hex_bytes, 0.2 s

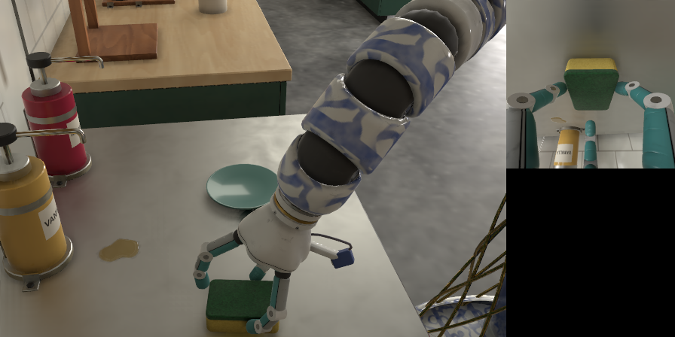R -16 511 463, -42 91 2, -49 -21 -85, 80, tips 0 -48 146, 42 24 146, -42 24 146. Camera 552, 0 56 83, 100 0 0

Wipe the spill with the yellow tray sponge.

8037F381D8008008008D18008118017AD7CE8008547CE800
